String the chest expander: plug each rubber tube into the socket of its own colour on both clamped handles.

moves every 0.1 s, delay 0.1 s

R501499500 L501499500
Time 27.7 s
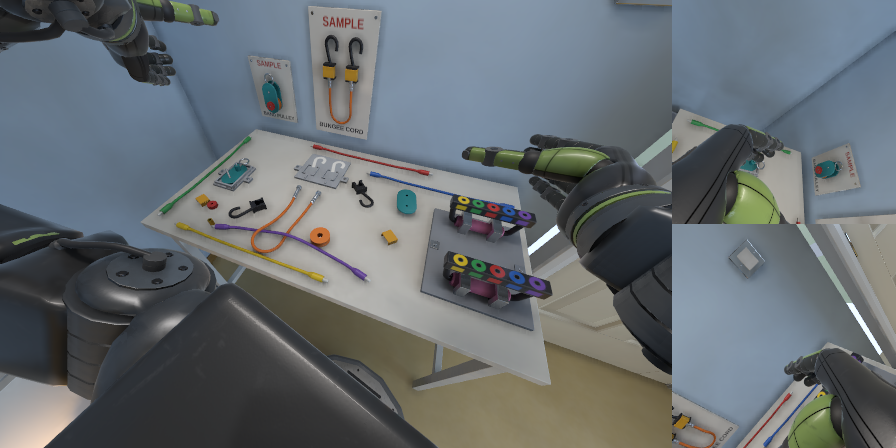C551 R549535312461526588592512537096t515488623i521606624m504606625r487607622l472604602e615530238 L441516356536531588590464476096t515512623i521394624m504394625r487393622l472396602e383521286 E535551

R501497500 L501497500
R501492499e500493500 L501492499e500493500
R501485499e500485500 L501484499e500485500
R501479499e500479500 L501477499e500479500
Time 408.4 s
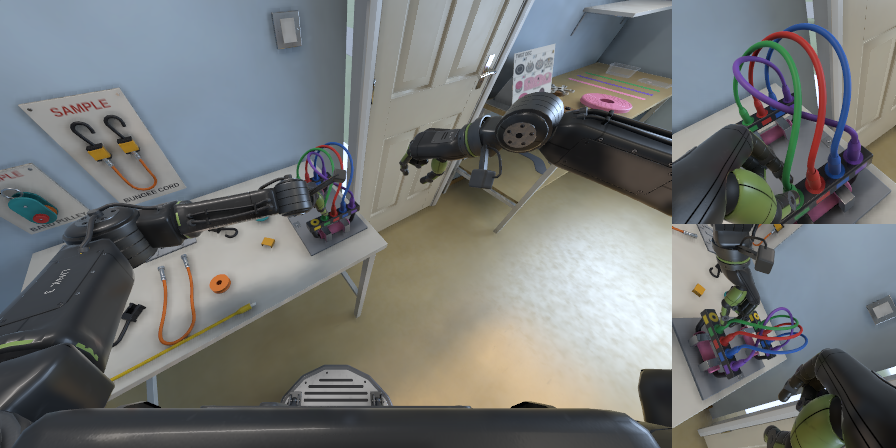C550 R541578356501595532414484548017t515525624i515568625m507544574r490540566l479539559e618541278 L488615362534593514532502405000t515463624i516442625m507455562r490458556l478458551e407570303 E500550

R517489496490507506500t500497500e504496493 L498496499t500508500i500493499m500502509r500502508l501502507
R517489495490507505500m500499500 Lt500515500i499486500m500501506r500501506l500502505
R517489496491506505500 Lt500516501i499484501m500500504r500500503
R517490497491506505500 L497500498t500510501i499490501m500500502r500500502l500500502
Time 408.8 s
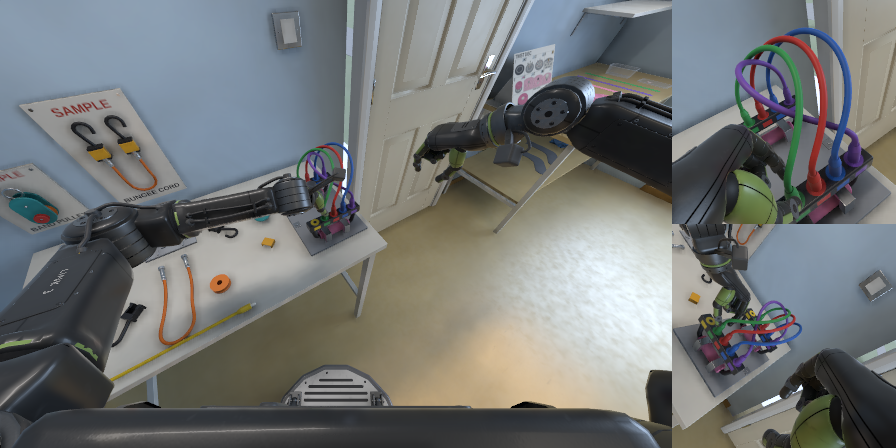C550 R550573354495598517421486560022t515521624i515572625m507543574r490540566l479539559e620539275 L488615363534593514532503405018t515476624i515430625m507457570r490459563l478461557e407569303 E500550

R517490497490506506500 L490497496t500503500i500497500
R516489496490506506500 L481493493m500500504r500500502
R516489496490507505500 L475488490i500501500r500500502l501500501
R516489496490507505500 L473483489r500501501
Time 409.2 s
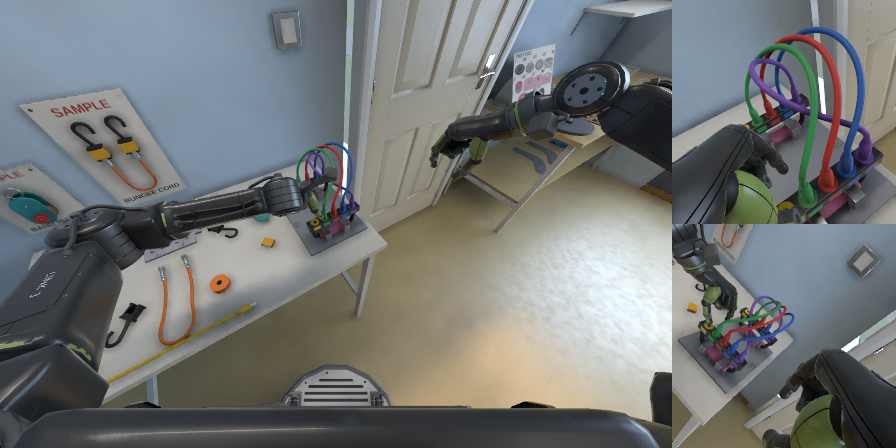C550 R557569353487599503428489569022t515521624i515572625m507543574r490540566l479539559e621539272 L481612360534593514532503405022t515479624i515427625m507457574r490459565l479461559e400568300 E500550

R517489496490506505500 L472474490e476483488
R518490496491506505500 L472466490
R518490496491506505500 L472461490
R517490496490506505500 L472460490
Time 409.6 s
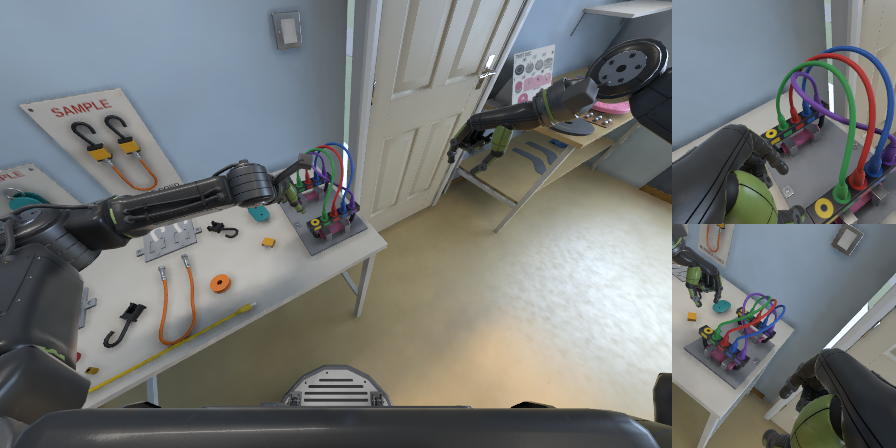C550 R565565351479597490436494576022t515521624i515572625m507543574r490540566l479539559e622539271 L469599356535593514532503405022t515479624i515428625m507457574r490460566l479461559e390560294 E500550

R516490496490507505500 L472460490
R515491496491506505500 L474463490
R510494497495504503500 L483477493
L494491497
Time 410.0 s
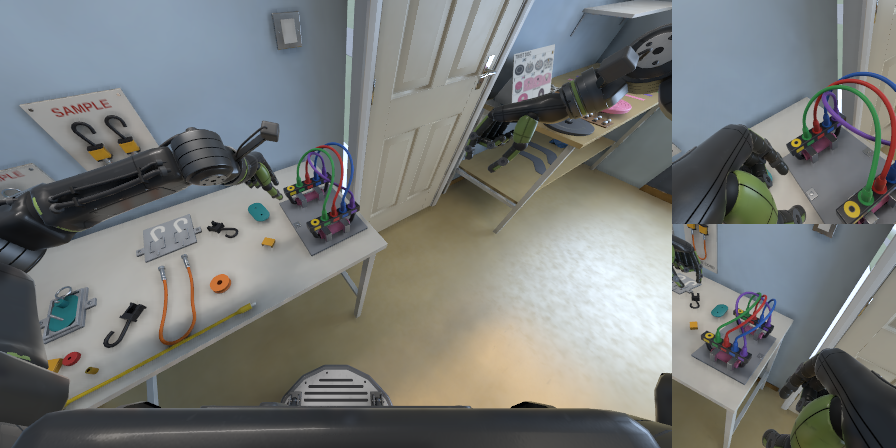C550 R571562350472594481443499582022t515521624i515572625m507543574r490540566l479539559e622538271 L459585353535593514532503405022t515479624i515428625m507457574r490460566l479461559e383554288 E500550

hold
R499499500
hold
L499499499
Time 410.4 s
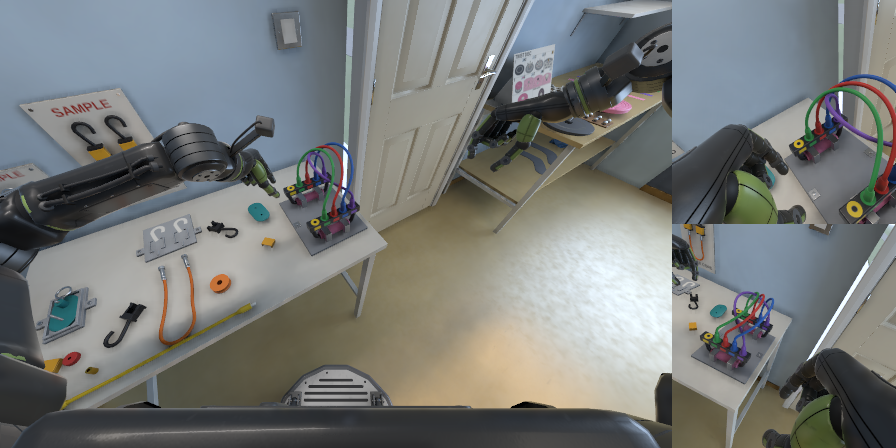C550 R571562350472594481443500582022t515521624i515572625m507543574r490540566l479539559e622538271 L459585353534593514532502405022t515479624i515428625m507457574r490460566l479461559e382554288 E500550

hold
R499498498
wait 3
B500500502
B502500507
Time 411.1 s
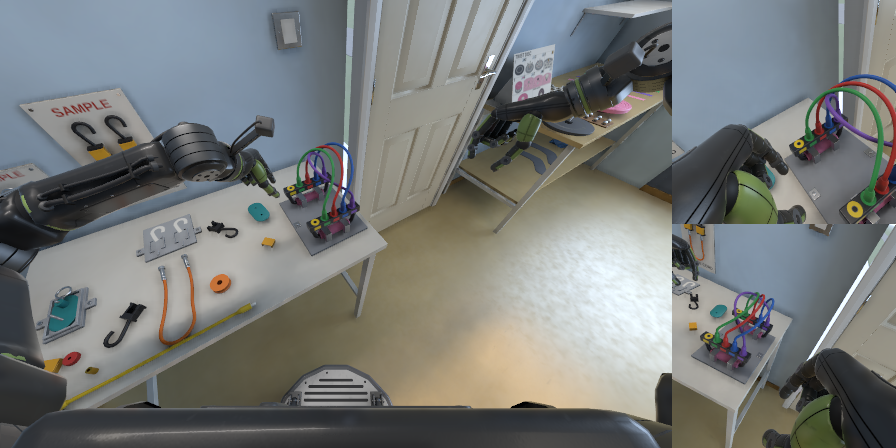C550 R571562350472594481443499582022t515521624i515572625m507543574r490540566l479539559e622538271 L459585353534593514532502405022t515479624i515428625m507457574r490460566l479461559e382554288 E500550

B504499516
B506498525
B508498533
B510498540
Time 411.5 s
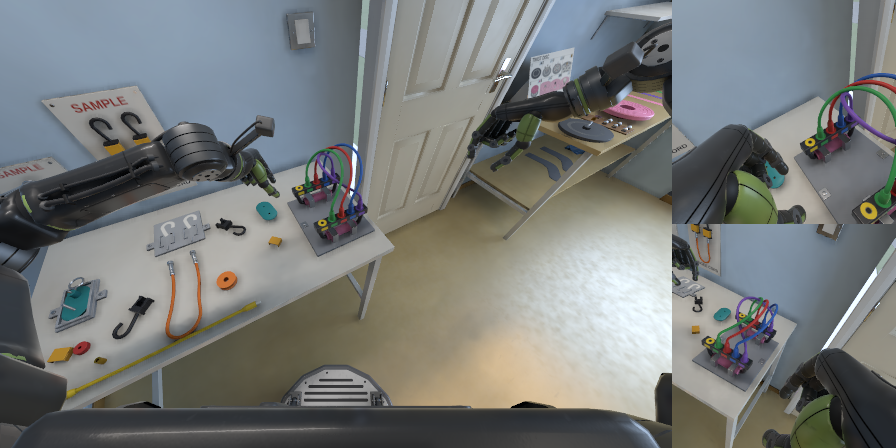C550 R571562350472594481443499582022t515521624i515572625m507543574r490540566l479539559e622538271 L459585353534593514532502405022t515479624i515428625m507457574r490460566l479461559e382554288 E500550

B512497548
B514497555
B516497561
B517497566
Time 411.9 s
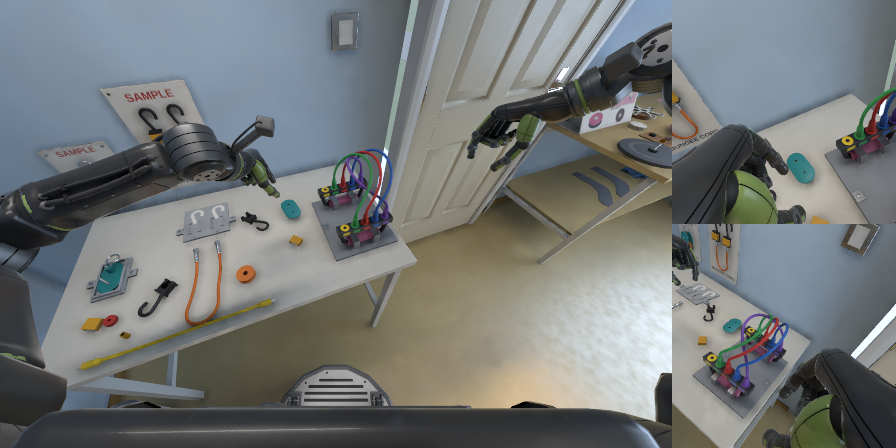C550 R571562350472594481443499582022t515521624i515572625m507543574r490540566l479539559e622538271 L459585353534593514532502405022t515479624i515428625m507457574r490460566l479461559e382554288 E500550

B517497571
B518497576
B519496578
B520496581
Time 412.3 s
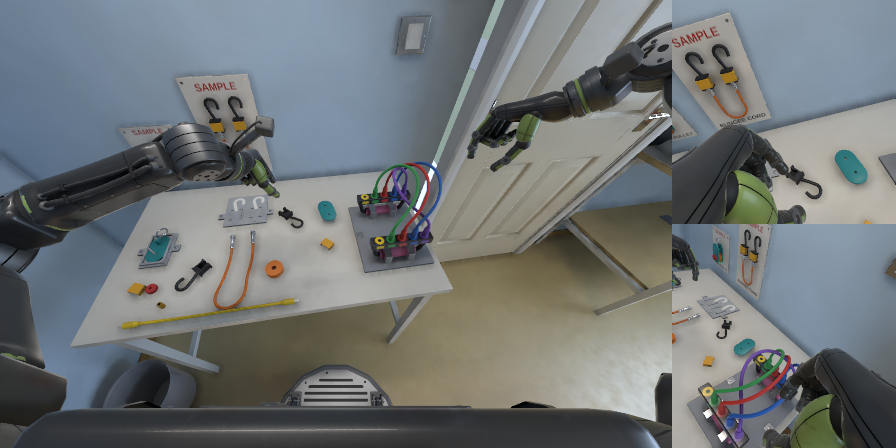C550 R571562350472594481443500582022t515521624i515572625m507543574r490540566l479539559e622538271 L459585353534593514532502405022t515479624i515428625m507457574r490460566l479461559e382554288 E500550

B521496584
B521496583
R498499499 B521496582
B521496582
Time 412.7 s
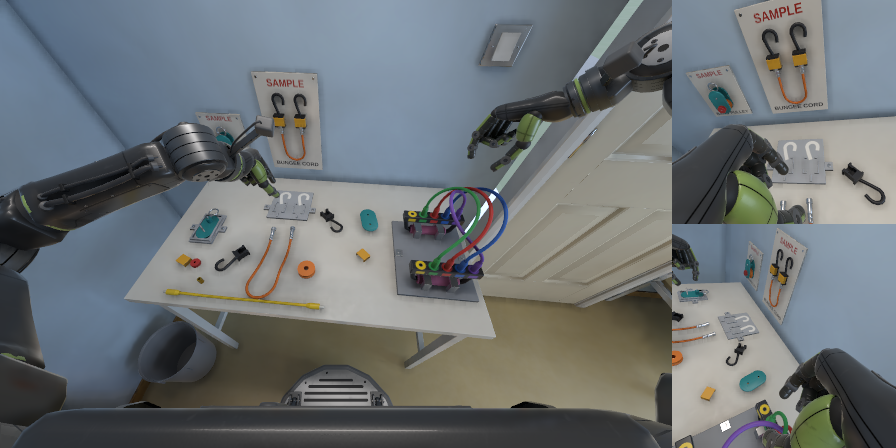C550 R571562350472594481443500582022t515521624i515572625m507543574r490540566l479539559e622538270 L459585353534593514532502405022t515479624i515428625m507457574r490460566l479461559e382554288 E500550

R498498498500500500500 B520497582
B519497578
B519497575
B518496570
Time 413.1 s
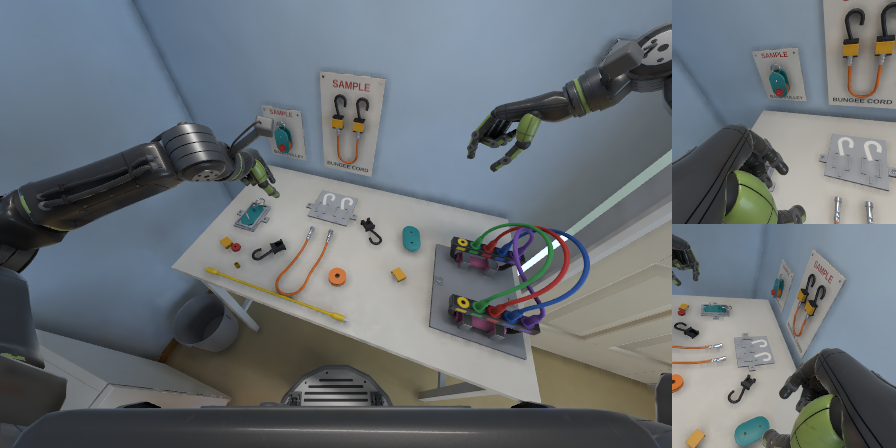C550 R571562350472594480443500582022t515521624i515572625m507543574r490540566l479539559e623538266 L459585353534593514532502405022t515479624i515428625m507457574r490460566l479461559e384554290 E500550

R500499499 B516497563
B514497557
B513497552
B511497545
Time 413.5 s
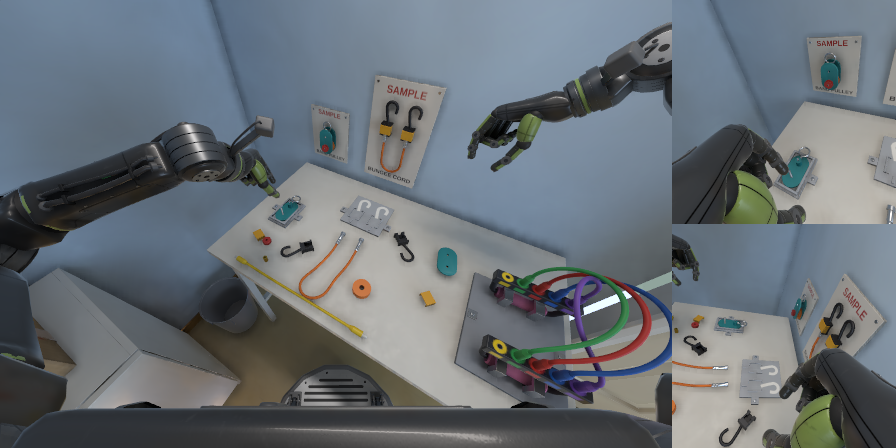C550 R571562350472594480443500582022t515521624i515572625m507543574r490540566l479539559e622538270 L459585353535593514532502405022t515479624i515428625m507457574r490460566l479461559e382554287 E500550

B509498538
B507499530
B505499522
B503499513
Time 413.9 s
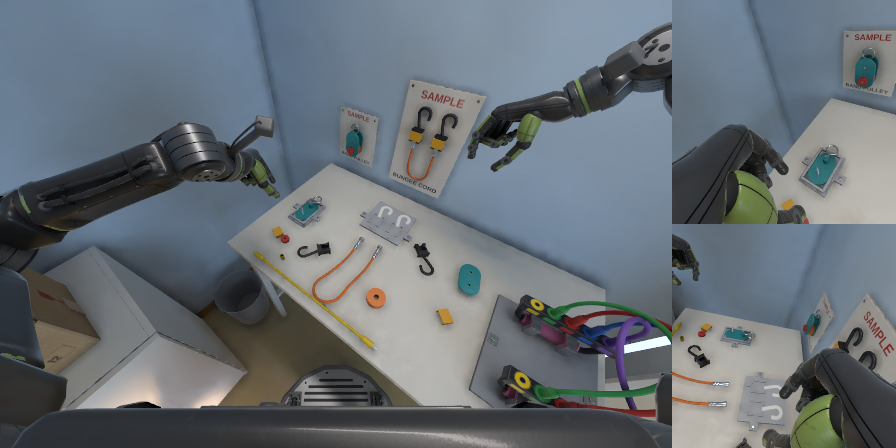C550 R571562350472594480443500582022t515521624i515572625m507543574r490540566l479539559e622538270 L459585353535593514532502405022t515479624i515428625m507457574r490460566l479461559e382554287 E500550

hold
hold
hold
hold
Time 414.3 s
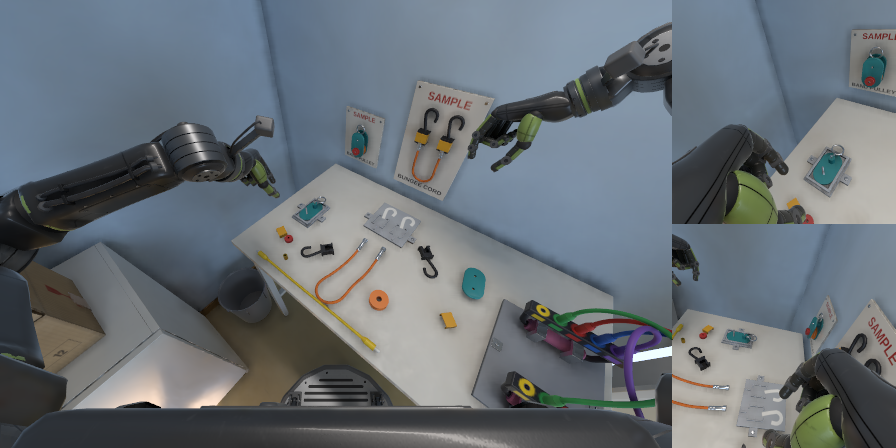C550 R571562350472594481443500582022t515521624i515572625m507543574r490540566l479539559e622538271 L459585353534593514532502405022t515479624i515428625m507457574r490460566l479461559e382554288 E500550

hold
R491506491498492500500 L481491495500503498500
R484514483497485501500 L462482489500507496500
R480517479496482501500 L452477486501508495500
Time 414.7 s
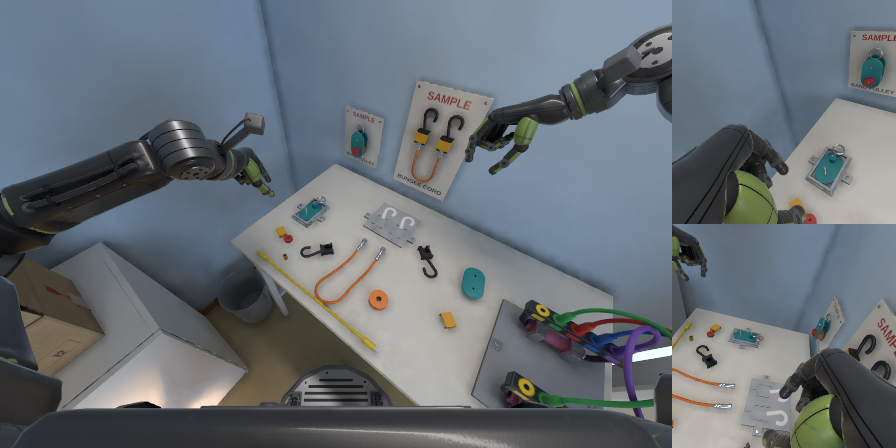C550 R568565346474593475434501575022t515521624i515572625m507543574r490540566l479539559e621539271 L452581351537592512527501404022t515479624i515428625m507457574r490460566l479461559e376552280 E500550

R480516479496482501500 L453477486501508495500
R480517480496482501500 L454478488501508495500
R481518481496481501500 L455479489500508495500
R482518481496481501500 L456479489500508495500
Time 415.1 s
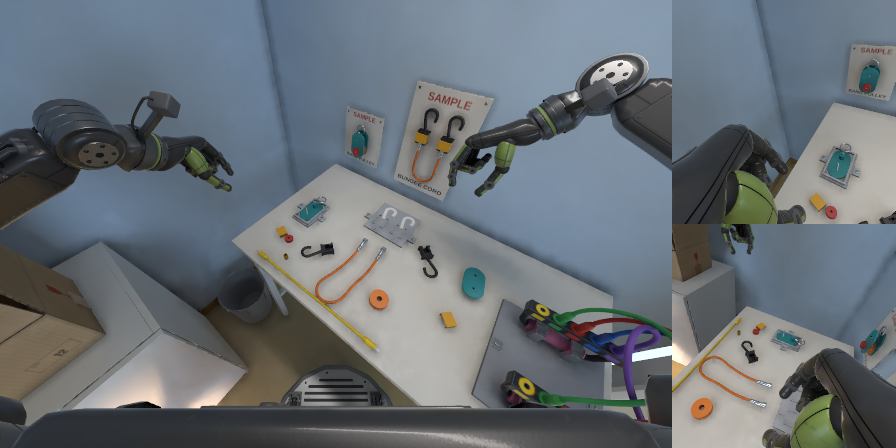C550 R560573338481591464416504554022t515521624i515572625m507543574r490540566l479539559e620542276 L433572346546589508516500401022t515479624i515428625m507457574r490460566l479461559e367549261 E500550

R482517480496482501500 L459480489501507496500
R481517479496482501500 L474486492501505497500
R481517479496482501500e492504512 L491494496
R482518480496482501500e491503513
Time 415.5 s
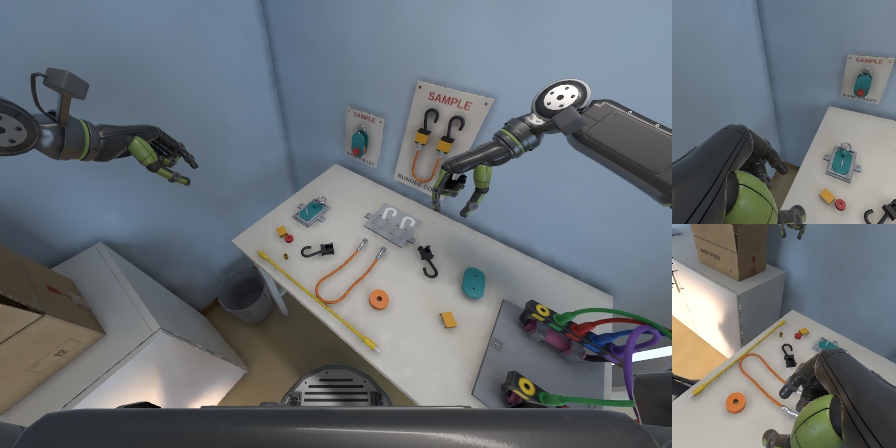C550 R554580330490589455406505533022t515521624i515572625m507543574r490540566l479539559e618545279 L422567343550586505509500400022t515479624i515428625m507457574r490460566l479461559e365548252 E500550

R482518481496482501500
R481517480496482501500
R481517479496482501500
R481517479496482501500
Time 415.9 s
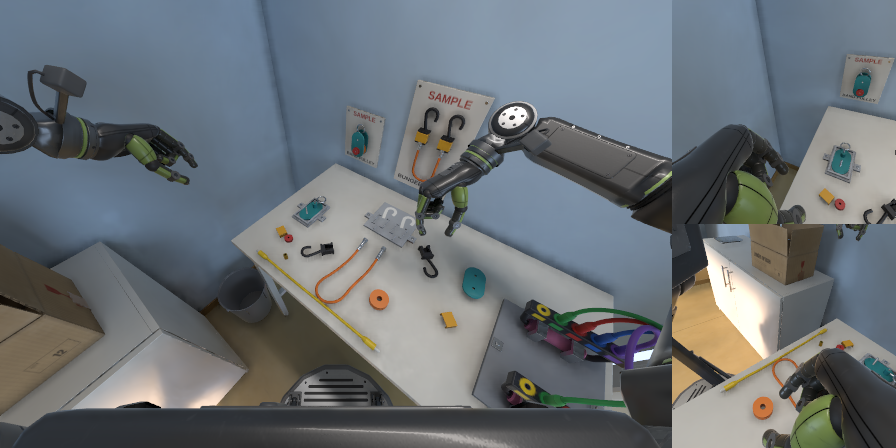C550 R545588320503586448400505503022t515521624i515572625m507543574r490540566l479539559e613548286 L422566343550586505509500400022t515479624i515428625m507457574r490460566l479461559e364548252 E500550

R481518479496482501500
R482518479496482501500
R482518479496482501500
R481517479496482501500
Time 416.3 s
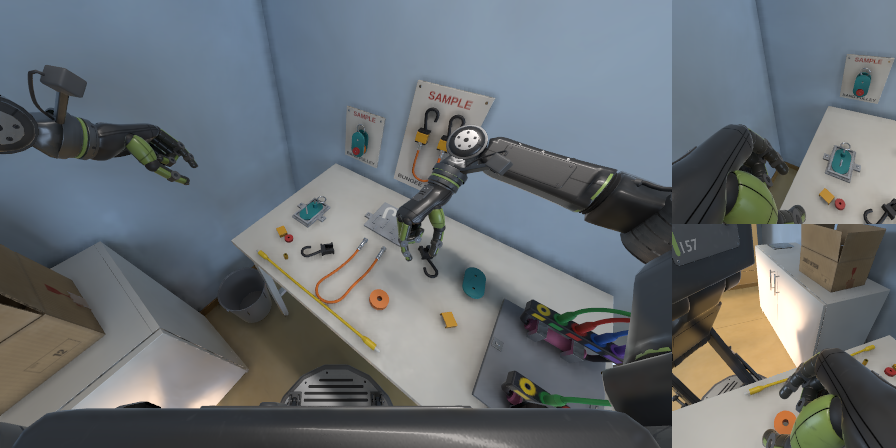C550 R537596311517582446403503475022t515521624i515572625m507543574r490540566l479539559e606552293 L422566343550586505509500400022t515479624i515428625m507457574r490460566l479461559e365548252 E500550

R481517479496482501500e479508517
R481518479496482501500
R481518479496482502500
R482519478496482501500
